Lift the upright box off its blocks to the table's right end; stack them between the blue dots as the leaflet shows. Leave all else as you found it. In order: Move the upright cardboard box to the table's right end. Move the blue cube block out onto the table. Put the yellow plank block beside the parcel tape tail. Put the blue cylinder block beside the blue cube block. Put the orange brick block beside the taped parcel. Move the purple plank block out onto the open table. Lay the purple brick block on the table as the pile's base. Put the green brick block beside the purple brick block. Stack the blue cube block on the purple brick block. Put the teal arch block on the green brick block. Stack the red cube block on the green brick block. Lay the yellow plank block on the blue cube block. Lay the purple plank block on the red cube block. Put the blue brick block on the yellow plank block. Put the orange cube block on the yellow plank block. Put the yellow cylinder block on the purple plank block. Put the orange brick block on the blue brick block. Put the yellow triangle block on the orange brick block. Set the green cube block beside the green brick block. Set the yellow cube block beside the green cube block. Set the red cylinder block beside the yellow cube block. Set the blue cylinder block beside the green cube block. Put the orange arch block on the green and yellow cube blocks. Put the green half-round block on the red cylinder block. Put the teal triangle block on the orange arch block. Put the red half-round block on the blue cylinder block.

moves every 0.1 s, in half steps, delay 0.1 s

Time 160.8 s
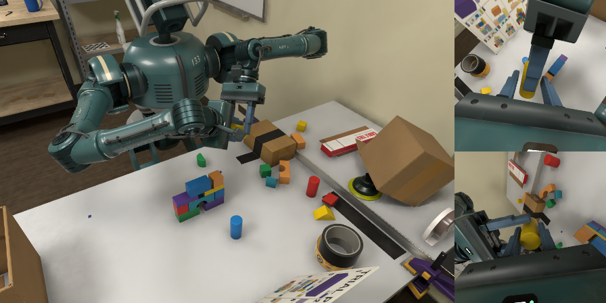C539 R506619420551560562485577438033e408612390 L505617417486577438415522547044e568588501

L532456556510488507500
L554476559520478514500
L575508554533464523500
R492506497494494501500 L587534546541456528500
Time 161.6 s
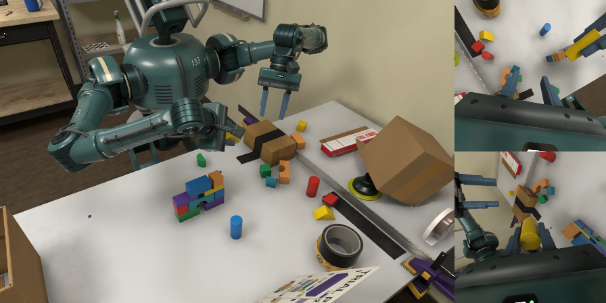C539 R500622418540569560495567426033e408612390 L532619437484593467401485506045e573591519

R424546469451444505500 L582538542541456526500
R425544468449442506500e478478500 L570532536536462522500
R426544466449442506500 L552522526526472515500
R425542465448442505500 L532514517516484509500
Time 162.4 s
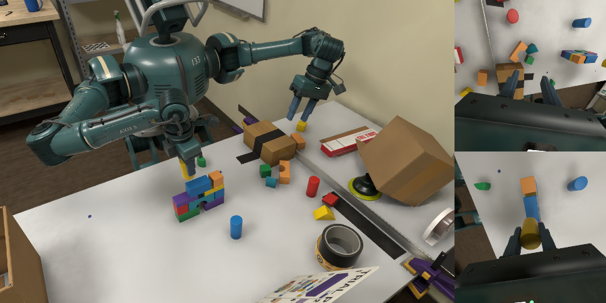C539 R470641404502599513561509421033e398607390 L551628447471595489412469465044e575597525

R474558485480478501500
R492542494492492502500
R498522499
hold
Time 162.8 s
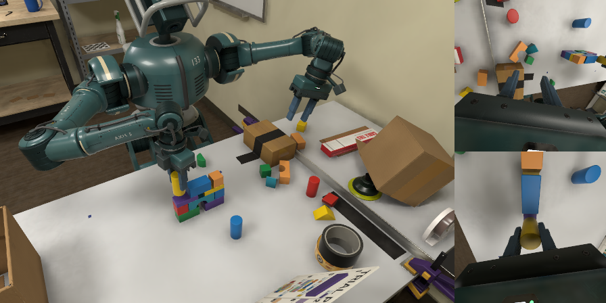C539 R465652401500600499572500431033e391611390 L551628447471595489412469465044e575597525

hold
hold
R500516500501500498500
R500532500
R500534500
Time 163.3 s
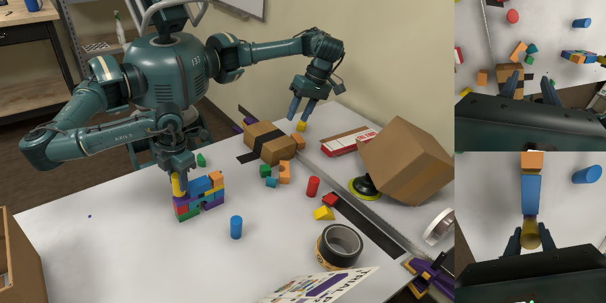C539 R465654401501600500572499431033e391613390 L551628447471595489412469465044e575597525

R502522501
R502510501
hold
hold
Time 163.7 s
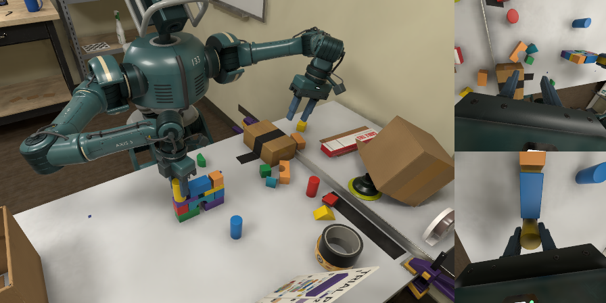C539 R465657401501600500572499431033e391614390 L551628447471595489412469465044e575596525

R500500500
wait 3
R500500500500500500515 L500500500500500500505
R500500500500500500513
hold
hold
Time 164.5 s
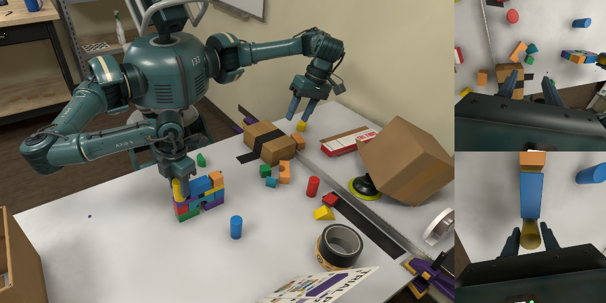C539 R465657401501600500572499431046e391614391 L551628447471595489412469465049e575597525

R500492500 L504502508501500498500
R500474500 L511510530503502492500
R500448500 L521518558505504486500
R496422499501504498500e497456501 L529522588505506482500
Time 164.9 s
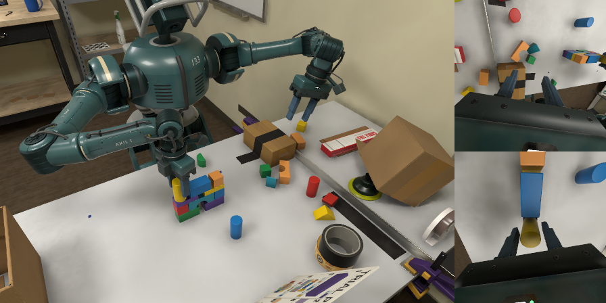C539 R465655401501600500572499431046e391613390 L552629449473596490411472465049e575597527

R485414490504516498500e485440504 L536522605505506482500
R463434472510540500500e463458508 L538518617508506481500
R448462456514560500500e446484511 L538518617508506481500
R440480449516570501500e439496514 L538526614507506483500
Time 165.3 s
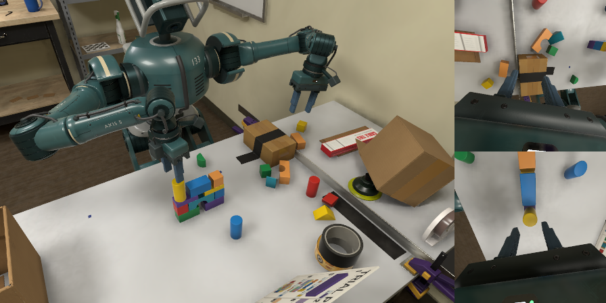C539 R461640399502600503562501422046e387604391 L559633470486599494407485468050e574601545

R440484449516570501500 L533544600506506485500
R440484449516570501500 L524578570506504487500
R442484447516570499500 L514602539504504491500
R443486446516570499500 L508610520505502493500
